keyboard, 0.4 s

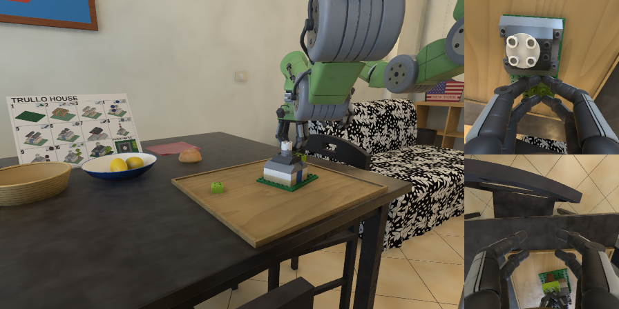R 388 153 1001, 0 100 0, 54 0 -84, 45, tips 18 -30 146, 18 30 147, -18 30 146, -18 -30 147. L 191 206 839, 0 100 0, -74 0 67, 1, tips 19 8 146, 18 -9 146, -18 -7 146, -18 7 146. Base. Camera 303, 0 26 97, 100 1 0

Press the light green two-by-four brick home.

R> x1 L> d1 f4 s2 x1 ring 0 3 1
